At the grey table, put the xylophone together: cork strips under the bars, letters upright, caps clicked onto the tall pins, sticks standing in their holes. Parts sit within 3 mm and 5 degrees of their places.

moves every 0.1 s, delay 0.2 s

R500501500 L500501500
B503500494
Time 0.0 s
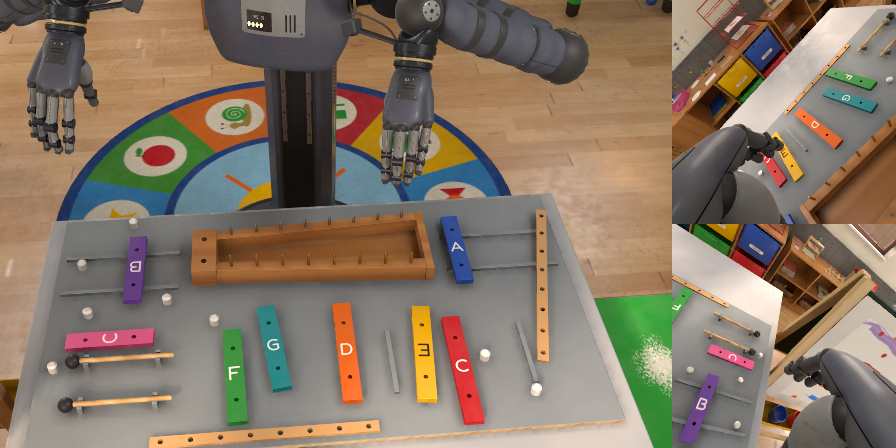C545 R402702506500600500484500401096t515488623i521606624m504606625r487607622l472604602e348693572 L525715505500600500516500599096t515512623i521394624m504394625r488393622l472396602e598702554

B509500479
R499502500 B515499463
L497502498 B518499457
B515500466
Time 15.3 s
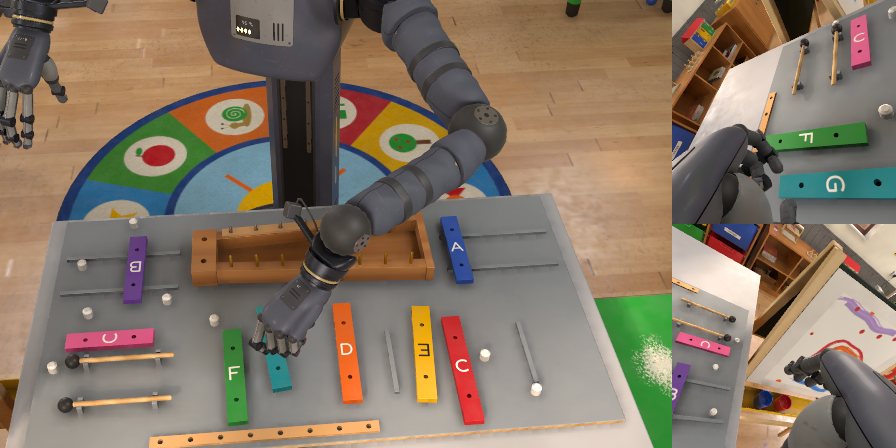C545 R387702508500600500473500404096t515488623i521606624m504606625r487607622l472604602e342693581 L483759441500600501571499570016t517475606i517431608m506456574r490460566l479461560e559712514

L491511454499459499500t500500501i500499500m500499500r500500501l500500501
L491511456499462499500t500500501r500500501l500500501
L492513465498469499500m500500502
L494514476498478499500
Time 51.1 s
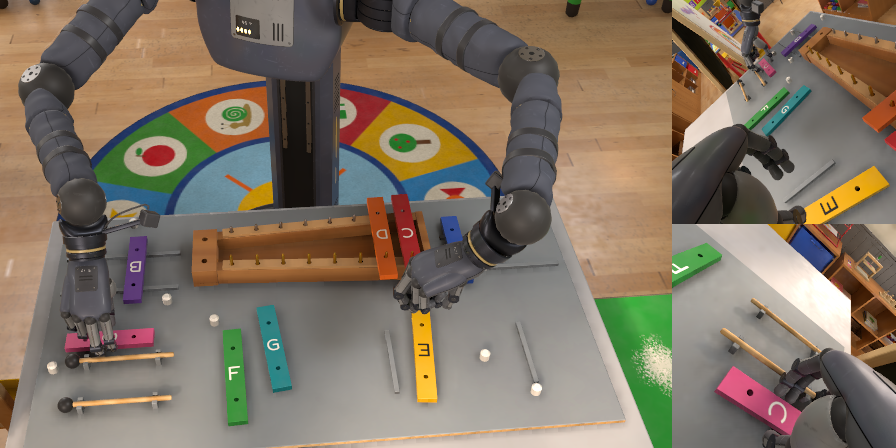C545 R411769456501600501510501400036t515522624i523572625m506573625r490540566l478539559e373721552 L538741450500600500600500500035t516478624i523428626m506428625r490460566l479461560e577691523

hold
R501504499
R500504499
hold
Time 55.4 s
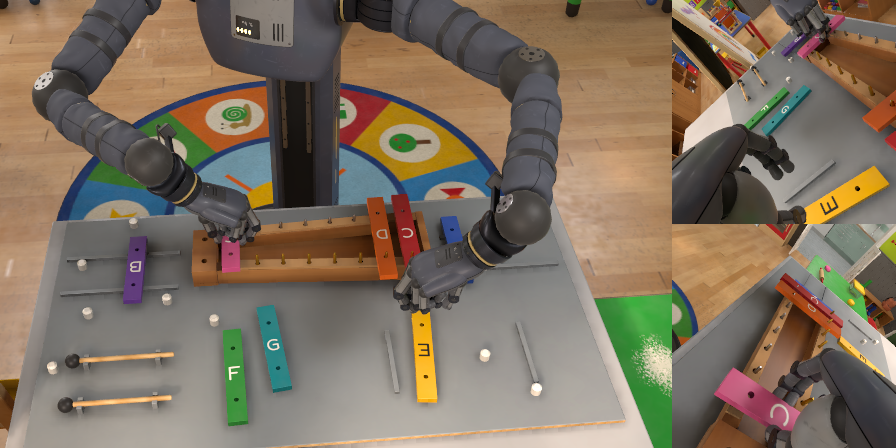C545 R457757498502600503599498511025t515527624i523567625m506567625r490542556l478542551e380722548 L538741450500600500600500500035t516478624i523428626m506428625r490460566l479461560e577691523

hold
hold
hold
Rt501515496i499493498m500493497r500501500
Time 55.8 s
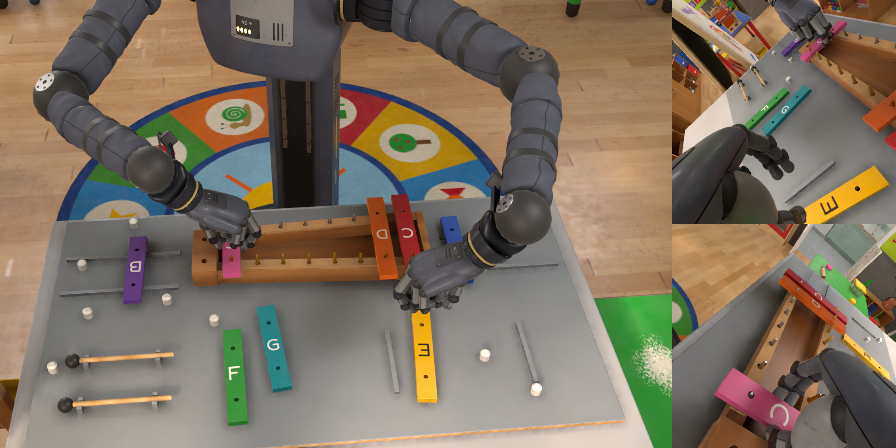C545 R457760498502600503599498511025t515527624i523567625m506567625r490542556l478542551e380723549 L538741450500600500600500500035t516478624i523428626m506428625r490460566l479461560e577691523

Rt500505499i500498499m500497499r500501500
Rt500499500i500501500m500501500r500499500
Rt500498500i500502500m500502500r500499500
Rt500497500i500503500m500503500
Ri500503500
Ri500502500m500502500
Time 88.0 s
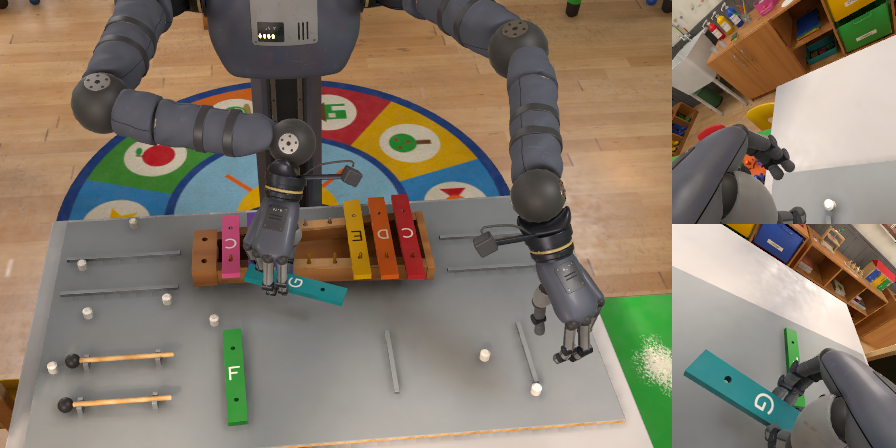C545 R482752472500600500480500402025t515528624i524568625m507567625r491541557l479540552e408700515 L581741433500600500448499586036t515479625i524428626m507428626r490460566l478460559e574686534

R506497518500459500500
R506497518501460499500e475495508
R507497518501460499500e479493507
R507497518500460500500e486494505
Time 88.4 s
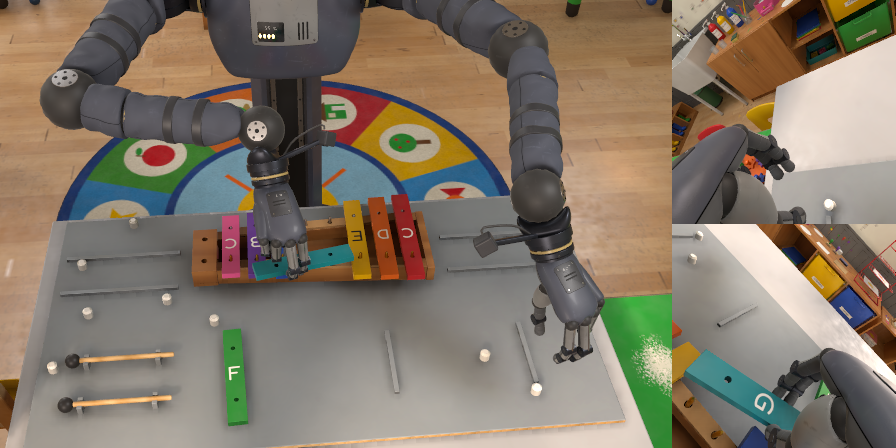C545 R484750480499600499539500408025t515528624i524568625m507567625r490542556l478541551e395700518 L581741433500600500448499586036t515479625i524428626m507428626r490460566l478460559e574686534

R507498519500459500500e492495503
R506497518501459500500e495499502
R506498517501460500500e501505500
R507502517501462500500e506507498
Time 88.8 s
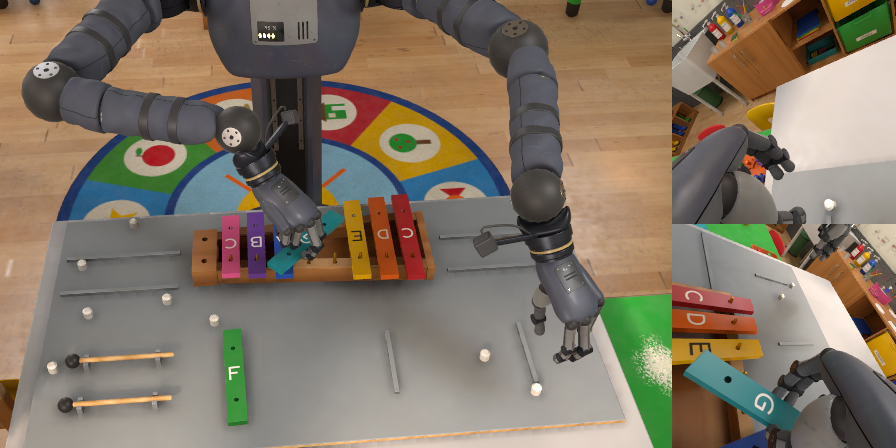C545 R487748488500600499584500445025t515528624i524568625m507567625r490542556l478541551e389698520 L581741433500600500448499586036t515479625i524428626m507428626r490460566l478460559e574686534

R506508515501466500500
R504513510500476500500
R502515506500486500500
R500510503500494500500
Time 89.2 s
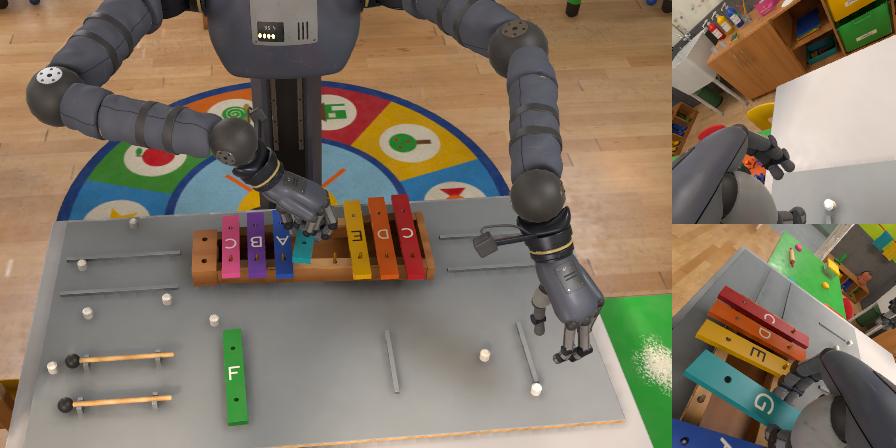C545 R490749495500600500600500497025t515528624i524568625m507567625r490542556l478541551e391701519 L581741433500600500448499586036t515479625i524428626m507428626r490460566l478460559e574686534

hold
hold
R500502499502499499500
R499503499504499498500
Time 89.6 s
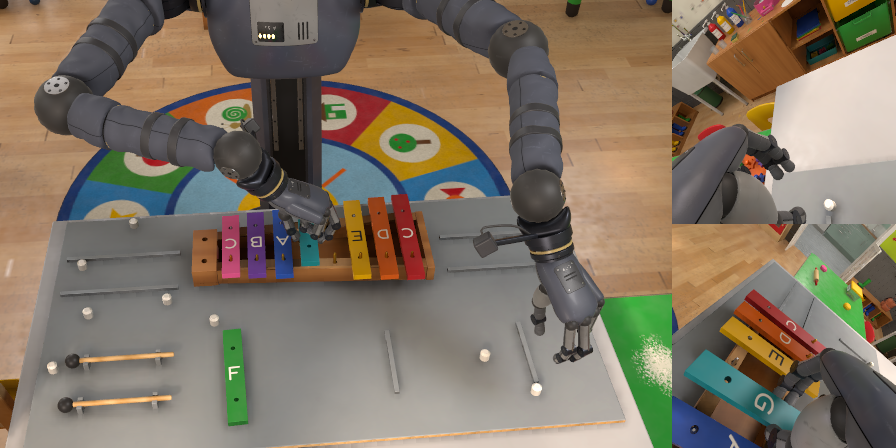C545 R490753496500600500600500510025t515528624i524568625m507567625r490542556l478541551e393705519 L581741433500600500448499586036t515479625i524428626m507428626r490460566l478460559e574686534

R499507500
R499510500t501518495i498490497r500501500
R500513500
R500513500
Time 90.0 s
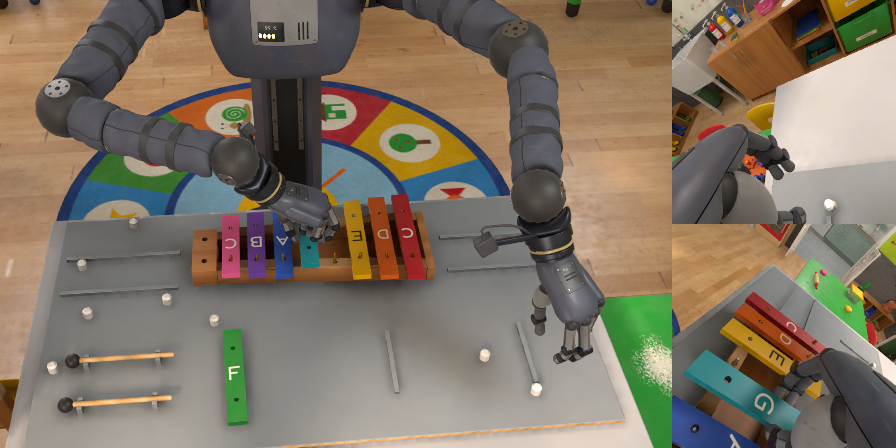C545 R490754496502600504599498511025t515528624i524568625m507567625r490542556l478541551e393706519 L581741433500600500448499586036t515479625i524428626m507428626r490460566l478460559e574686534

R500512500
R500509500
R500505500
hold
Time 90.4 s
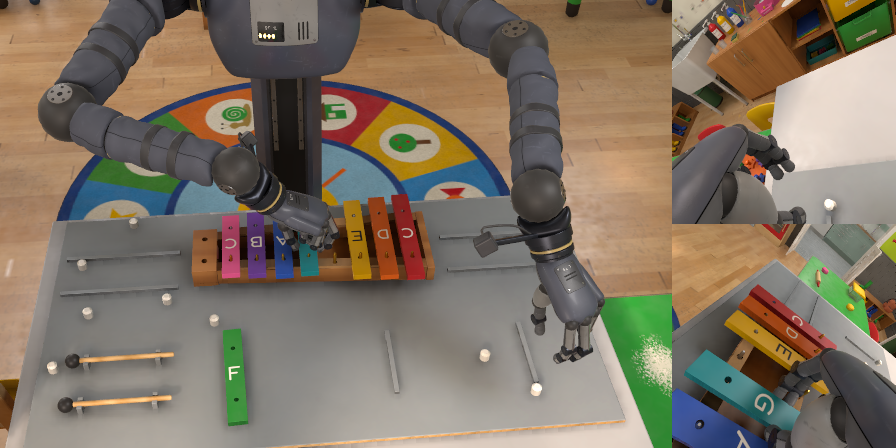C545 R490759496501600504599498511025t515527624i523567625m507567625r490543556l478541551e393709520 L581741433500600500448499586036t515479625i524428626m507428626r490460566l478460559e574686534

R500501500
hold
Rt500514496i500493498m499492497
Rt500505499i500498499m500497499
Rt500499500i500501500m500501500
Rt500498500i499502500m500502500
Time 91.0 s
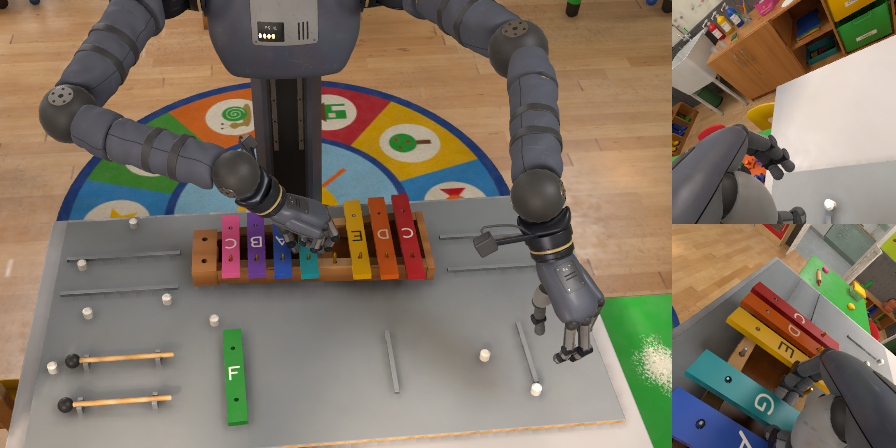C545 R490760496501600504599498511025t515527624i523567625m506567625r490543556l478541551e393710520 L581741433500600500448499586036t515479625i524428626m507428626r490460566l478460559e574686534

Rt500496500i500503500m500503500
hold
Ri500502500m500502500
Rt500496500i500499500m500501500
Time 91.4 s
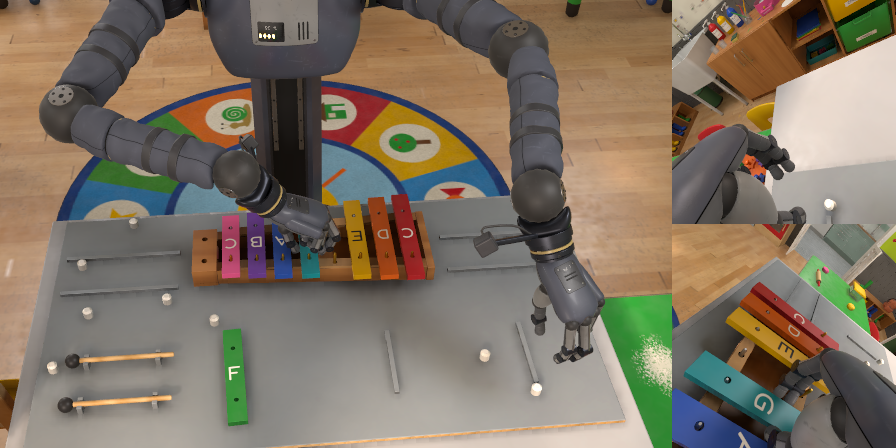C545 R490760496502600504599498511029t515526624i523570625m506570625r490543556l478541551e393710520 L581741433500600500448499586036t515479625i524428626m507428626r490460566l478460559e574686534

R499499500t500495500i500499500
R499489500501501500500i500499500
R498479498500504500500t500495501e497484498
R495477492500514500500r500499502l500499501e490478500
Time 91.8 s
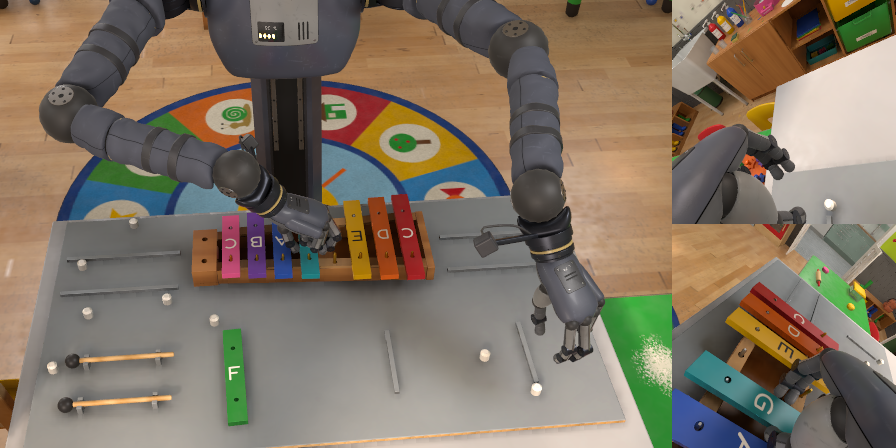C545 R490759496501600504599498511030t515525623i523570625m506571625r490543556l478541551e393710520 L581741433500600500448499586036t515479625i524428626m507428626r490460566l478460559e574686534

R491484487500525500500t500500501i500501501r500499504l501497503e485480503
R489493482500534500500t500501500i500501500l500498505
R487501479499539501500r500499506l500499503
R487504477500541501500l500500502
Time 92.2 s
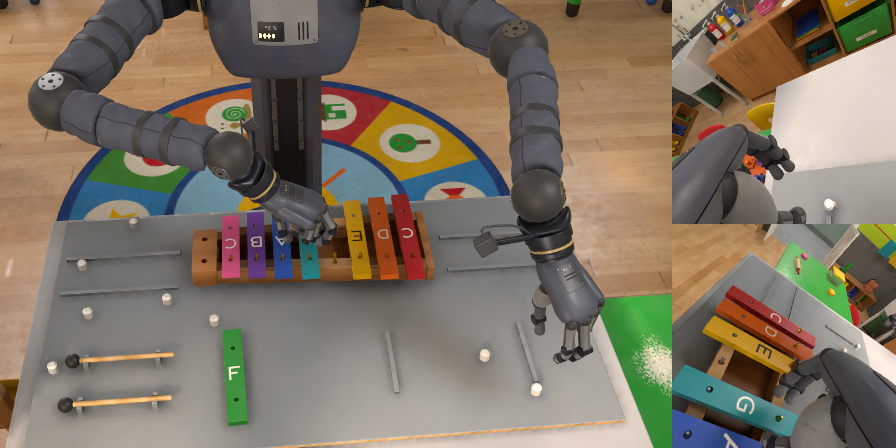C545 R488751493502600504600498491035t515521624i523571625m506571625r490542558l478540552e389703520 L581741433500600500448499586036t515479625i524428626m507428626r490460566l478460559e574686534

R487505477500542500500r500499505l500501503
R487506478500542500500r500500502
R487506478499542500500r500500502l500501503
R488506478500542501500
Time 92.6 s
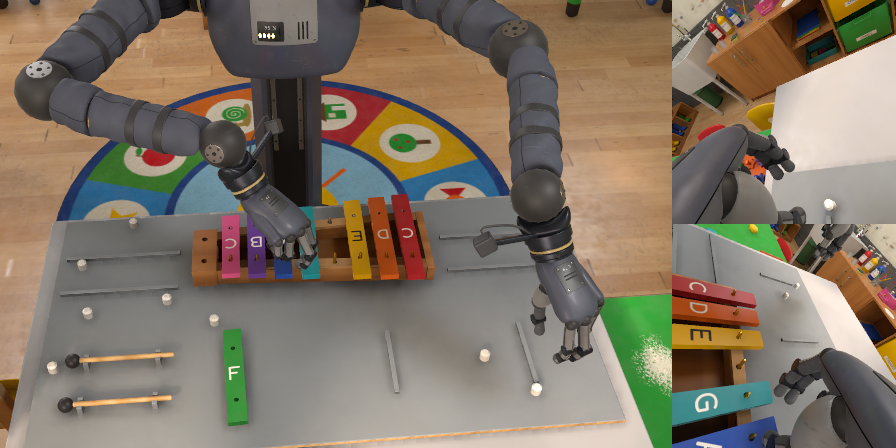C545 R483752483503600502578499437034t515522624i523571625m506571625r490541564l478539556e386699521 L581741433500600500448499586036t515479625i524428626m507428626r490460566l478460559e574686534

R488507477500543501500l501500501e522502491
R487507477500543501500e524502491
R487506477500542501500l501499500e527502491
R487506477500542501500l500499501e531503491
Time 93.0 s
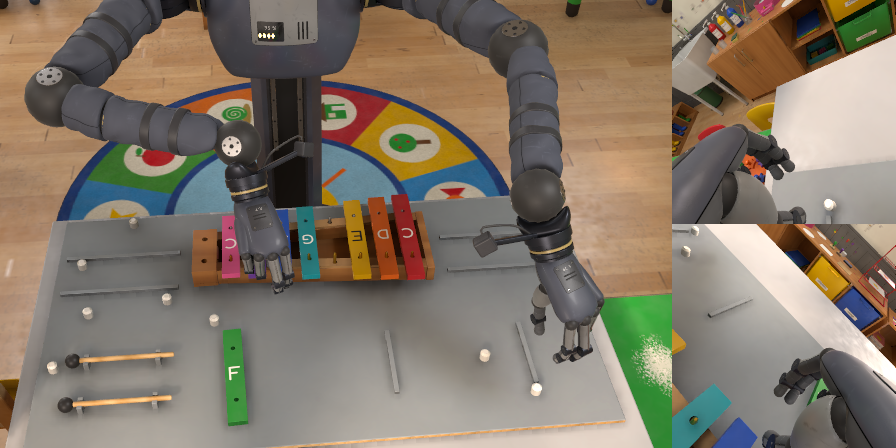C545 R477754474503600500527499404034t515522624i523571625m506571625r490541566l478540559e391701519 L581741433500600500448500586036t515479625i524428626m507428626r490460566l478460559e574686534

R487507477501542501500e533504492
R487507478501542501500e535503493
R487507478501542501500
R487506478500542501500
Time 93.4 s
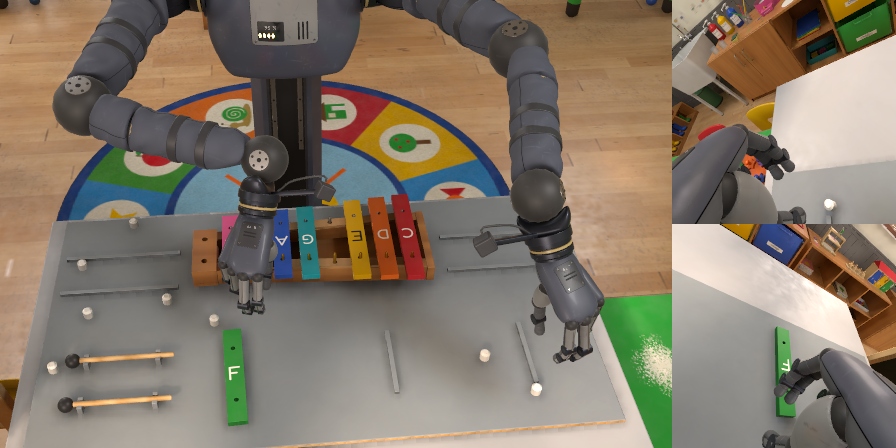C545 R472756465502600499474499403034t515522624i523571625m506571625r490541566l479539559e403703516 L581741433500600500448500586036t515479625i524428626m507428626r490460566l478460559e574686534

R488507478501541500500
R489507480501537500500
R490508482500533500500
R491509484500528501500
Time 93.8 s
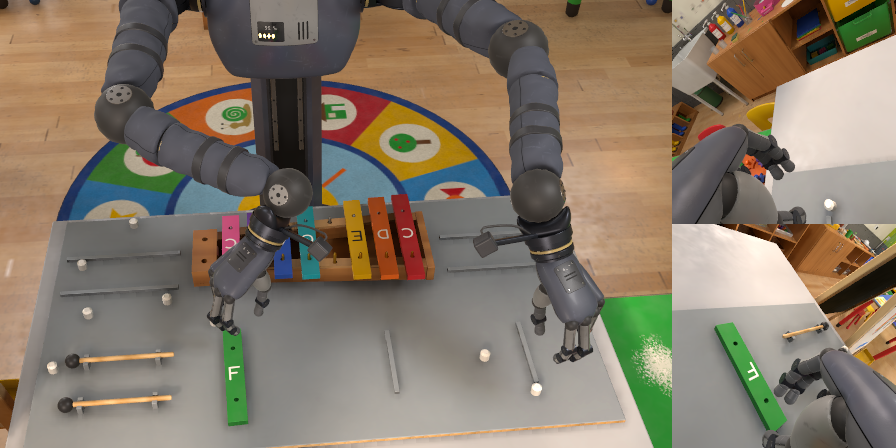C545 R466758454501600500418501442034t515522624i523571625m506571625r490541566l478539560e420705515 L581741433500600500448500586036t515479625i524428626m507428626r490460566l478460559e574686534

R492511488500521501500
R494509493499513500500
R497505497499506500500
hold
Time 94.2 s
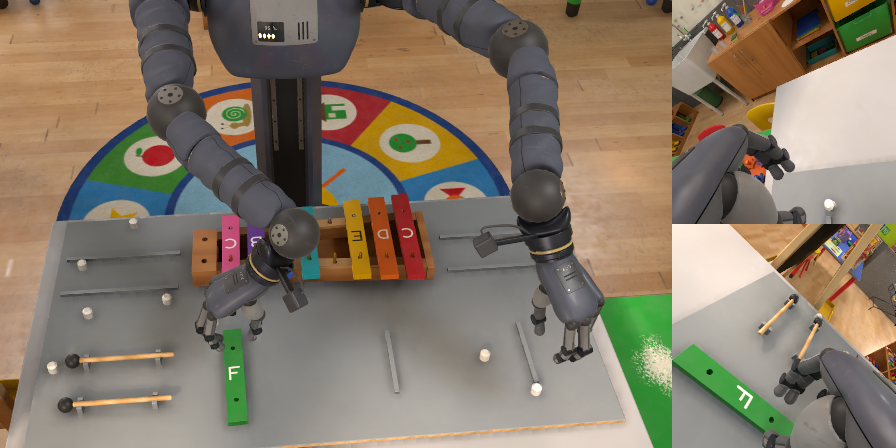C545 R463762447501600501402501480034t515522624i523571625m506571625r490541566l478539560e440706517 L581741433500600500448499586036t515479625i524428626m507428626r490460566l478460559e574686534

hold
hold
hold
R499512500
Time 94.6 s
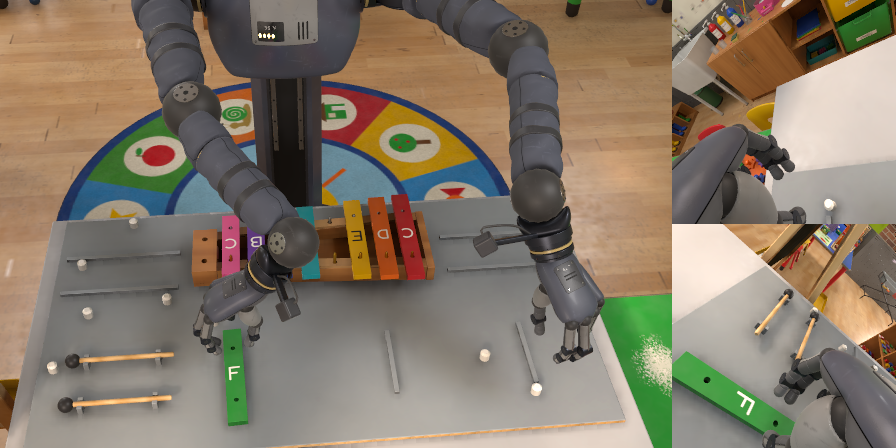C545 R462763447501600500401501485034t515522624i523571625m506571625r490541566l478539560e444706518 L581741433500600500448499586036t515479625i524428626m507428626r490460566l478460559e574686534

R499521500
R500522500
R500514500
R500507500
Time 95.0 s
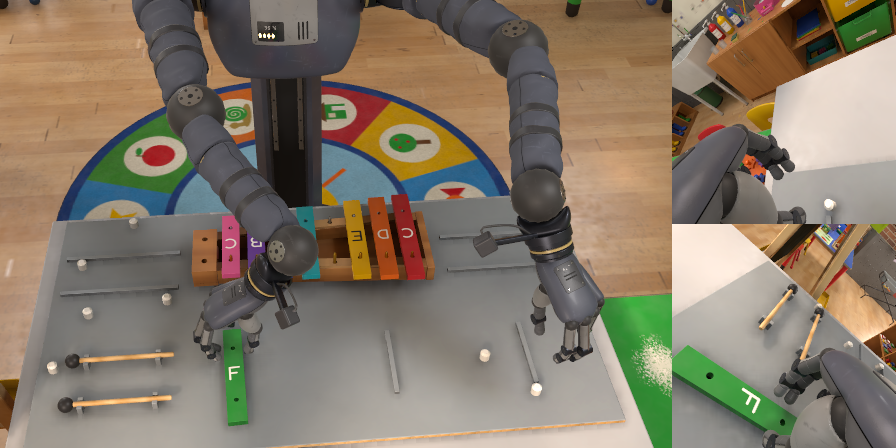C545 R462768447501600500401501485034t515522624i523571625m506571625r490541566l478539560e445708519 L581741433500600500448499586036t515479625i524428626m507428626r490460566l478460559e574686534

R500503500
Rm500501500
hold
Rt500504500i500497500m500496500
hold
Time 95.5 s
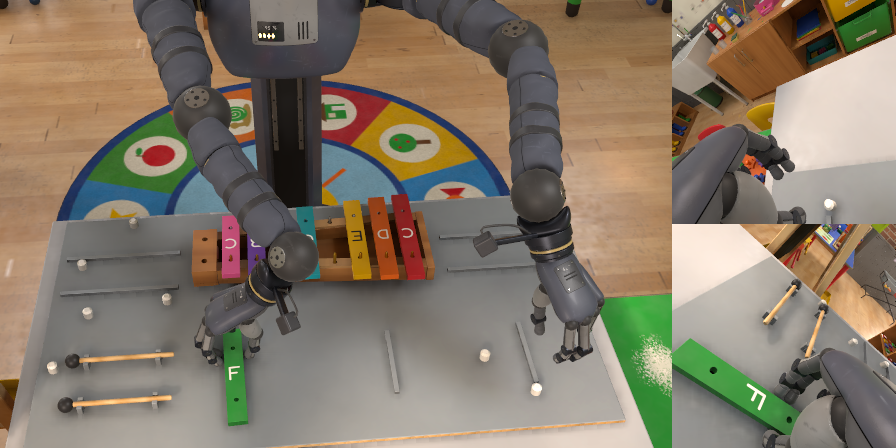C545 R462770447501600500401501485034t515522624i523571625m506571625r490541566l478539560e447709520 L581741433500600500448499586036t515479625i524428626m507428626r490460566l478460559e574686534

Rt500504500i500496500m500495500
Rt500504500i500497500m500495500
Rt500499500i500497500m500495500
Rt500504499i500499500m500498499l501500499
Rt501512497i500496499m499495498r500500498l501500498
